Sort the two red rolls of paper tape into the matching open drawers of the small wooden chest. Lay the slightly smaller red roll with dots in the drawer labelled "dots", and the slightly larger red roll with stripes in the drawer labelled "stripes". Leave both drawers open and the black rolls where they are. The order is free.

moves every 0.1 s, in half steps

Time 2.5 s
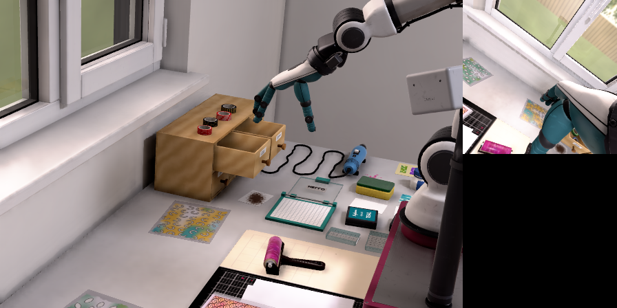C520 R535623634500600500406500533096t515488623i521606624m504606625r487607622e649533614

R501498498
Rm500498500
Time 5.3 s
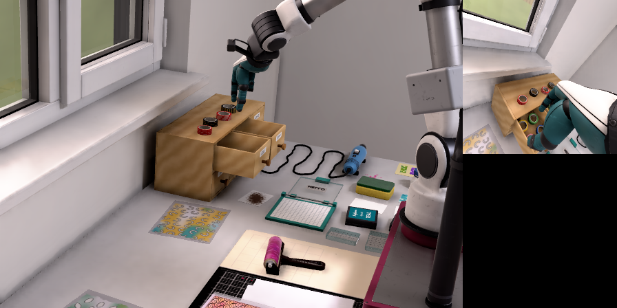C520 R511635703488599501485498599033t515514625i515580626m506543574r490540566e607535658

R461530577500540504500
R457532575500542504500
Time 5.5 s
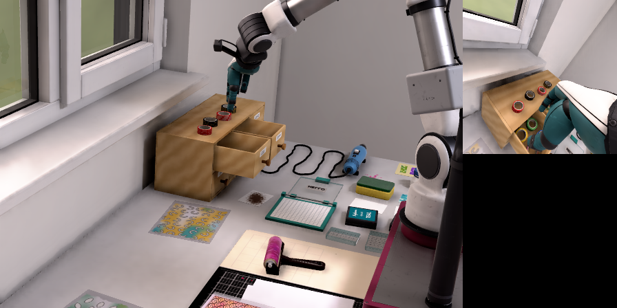C520 R508637709487599502496498600033t515514625i515580626m506543574r490540566e600539667

R451536570500542504500
R447540563500540504500
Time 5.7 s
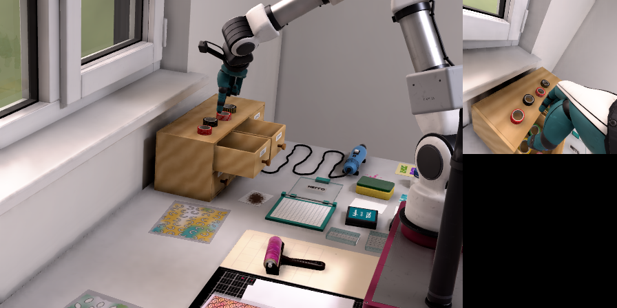C520 R502641717486599503511498599033t515514625i515580626m506543574r490540566e593545675

R448540548500536504500
R454534536500530504500
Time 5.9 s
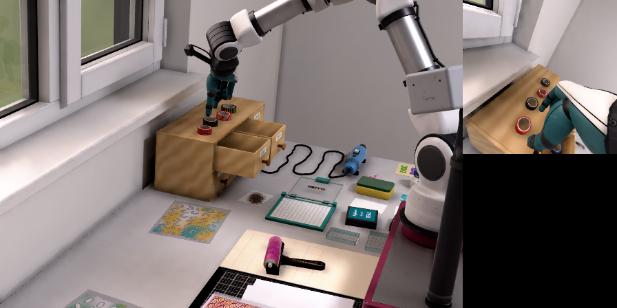C520 R496647724485599505527499596033t515514625i515580626m506543574r490540566e585551680

R465524521500522504500
R477514511501514503500
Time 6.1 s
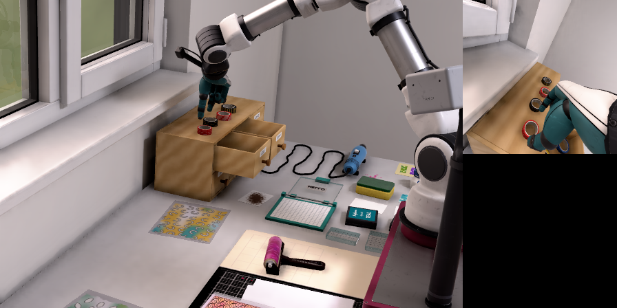C520 R492649726484599506534500594033t515514625i515580626m506543574r490540566e579555683

R488506503
R496500500500502500500
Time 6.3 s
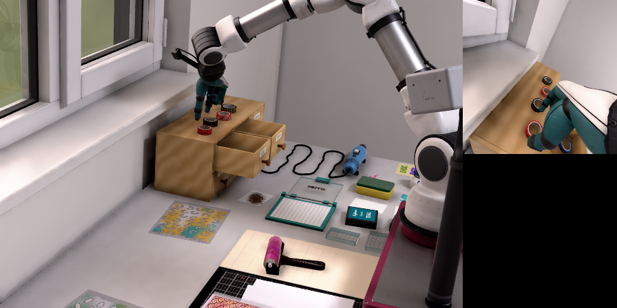C520 R491650727484599506535500594033t515514625i515580626m506543574r490540566e577557683

hold
hold
hold
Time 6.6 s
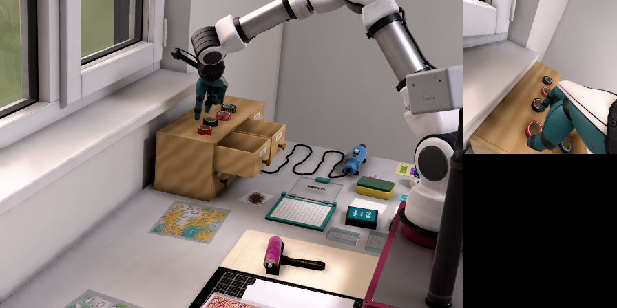C520 R491650727484599506536500593033t515514625i515580626m506543574r490540566e577557683

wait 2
R502494496
R502492496
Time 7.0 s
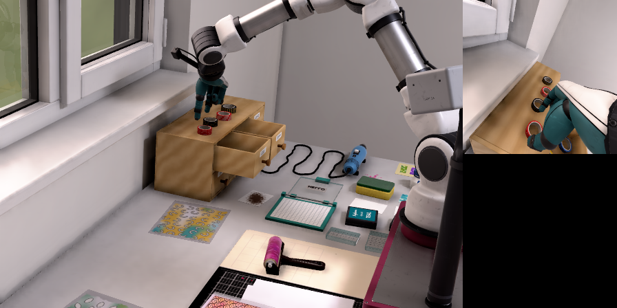C520 R491650727484599506535500594033t515514625i515580626m506543574r490540566e577557683

hold
hold
hold
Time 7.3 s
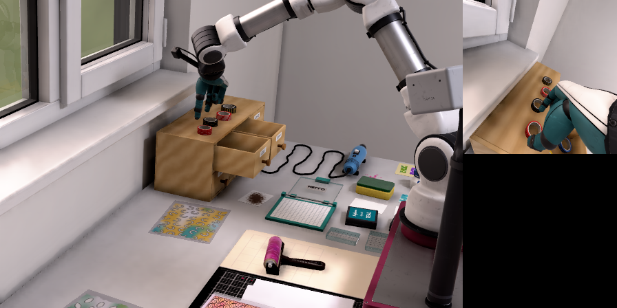C520 R491649727484599506535500594033t515514625i515580626m506543574r490540566e577557683

R509506500
R515516501
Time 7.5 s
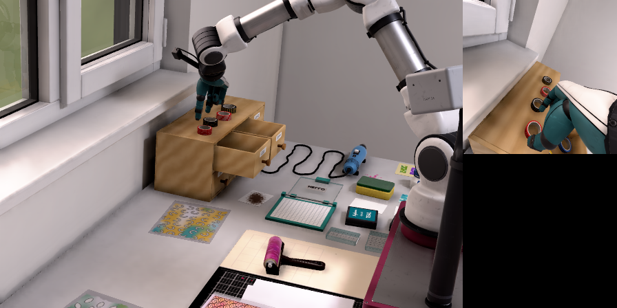C520 R492651727484599506535500593033t515514625i515580626m506543574r490540566e577557683

R517530502
R511540501t500506500i500495500e495514515
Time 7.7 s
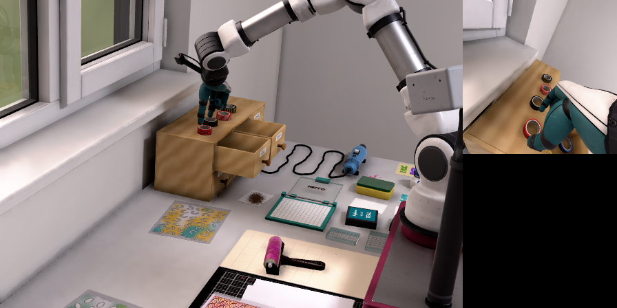C520 R493654727484599506535500594033t515514625i515580626m506543574r490540566e577557684

R505540498e491518518
R503532499t500506500i500495500
